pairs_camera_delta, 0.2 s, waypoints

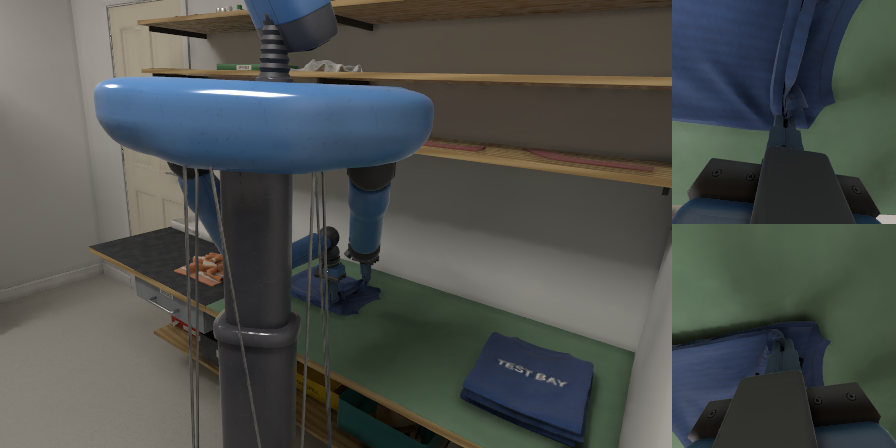R 118 209 1703, 6 94 35, 80 16 -58, 4. L -11 253 1542, 7 93 36, 79 17 -58, 4. Base. Camera 758, 4 -95 -30

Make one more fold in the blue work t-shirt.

R: position x=+7 y=+11 z=-3 rotation rx=-0.5 ry=+0.1 rz=-0.4 grip=-4 | L: position x=+8 y=+11 z=-3 rotation rx=-0.9 ry=+0.0 rz=-0.1 grip=-4 | base forward=+0 left=+0 turn_left=+0.0
